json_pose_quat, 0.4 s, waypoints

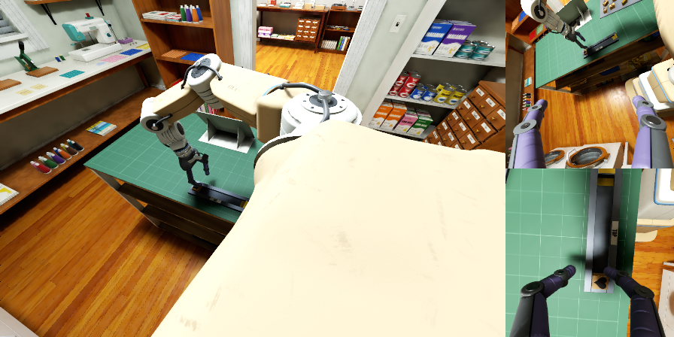R 379 -399 938, -24 -3 -97, -1 100 -3, 42, tips 0 -30 146, 0 29 147. L 288 45 1252, 25 -58 -77, -88 19 -43, 126, tips 0 75 146, 0 -74 147. Base. Head -70 50. Camera 43 -73 1505, 22 -60 -77, -94 -34 0
{"right": {"position": [0.379, -0.399, 0.938], "rotation": [0.120, 0.002, -0.993, 0.014], "gripper": 0.042, "thumb": [0.000, -0.030, 0.146], "index": [0.000, 0.029, 0.147]}, "left": {"position": [0.288, 0.045, 1.252], "rotation": [0.069, 0.544, -0.768, 0.331], "gripper": 0.126, "thumb": [0.000, 0.075, 0.146], "index": [0.000, -0.074, 0.147]}, "base": [0.000, 0.000, 0.000], "head": [-1.222, 0.873]}

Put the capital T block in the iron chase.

{"right": {"position": [0.279, -0.462, 0.938], "rotation": [0.091, 0.020, -0.989, 0.114], "gripper": 0.043, "index": [0.000, 0.030, 0.147]}, "left": {"position": [0.289, 0.045, 1.252], "rotation": [0.069, 0.544, -0.768, 0.332]}}
